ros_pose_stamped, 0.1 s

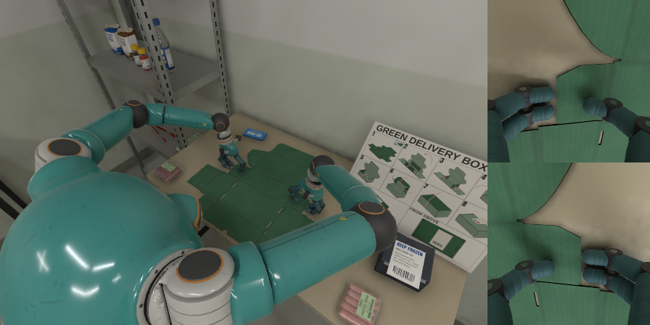R 532 -155 783, 1 20 -98, 1 -98 -20, 30, tips 0 -24 130, 12 23 130, -12 23 130. L 530 171 783, 1 -19 -98, 1 -98 19, 30, tips 0 24 129, 12 -24 130, -12 -23 130. Base. Camera -14 -390 1573, 53 49 -70, 63 -78 -7
right_pose: {position: {x: 0.5318, y: -0.1553, z: 0.7829}, orientation: {x: -0.995, y: -0.007, z: -0.006, w: 0.100}}
right_gripper: {position: 0.0297}
right_thumb: {thumb_x: 0.0000, thumb_y: -0.0240, thumb_z: 0.1296}
right_index: {index_x: 0.0115, index_y: 0.0227, index_z: 0.1298}
right_middle: {middle_x: -0.0115, middle_y: 0.0228, middle_z: 0.1295}
left_pose: {position: {x: 0.5295, y: 0.1708, z: 0.7829}, orientation: {x: 0.995, y: 0.006, z: 0.003, w: 0.095}}
left_gripper: {position: 0.0302}
left_thumb: {thumb_x: 0.0000, thumb_y: 0.0240, thumb_z: 0.1293}
left_index: {index_x: 0.0115, index_y: -0.0235, index_z: 0.1299}
left_middle: {middle_x: -0.0115, middle_y: -0.0231, middle_z: 0.1299}
base: {forward: 0.0000, left: 0.0000, turn_left: 0.000}

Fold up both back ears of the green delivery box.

right_pose: {position: {x: 0.5298, y: -0.1432, z: 0.7769}, orientation: {x: -0.994, y: -0.008, z: -0.004, w: 0.106}}
right_gripper: {position: 0.0320}
right_thumb: {thumb_x: 0.0000, thumb_y: -0.0245, thumb_z: 0.1294}
right_index: {index_x: 0.0115, index_y: 0.0247, index_z: 0.1328}
right_middle: {middle_x: -0.0115, middle_y: 0.0248, middle_z: 0.1335}
left_pose: {position: {x: 0.5283, y: 0.1596, z: 0.7770}, orientation: {x: 0.995, y: 0.005, z: 0.001, w: 0.101}}
left_gripper: {position: 0.0326}
left_thumb: {thumb_x: 0.0000, thumb_y: 0.0241, thumb_z: 0.1292}
left_index: {index_x: 0.0115, index_y: -0.0256, index_z: 0.1334}
left_middle: {middle_x: -0.0115, middle_y: -0.0246, middle_z: 0.1331}
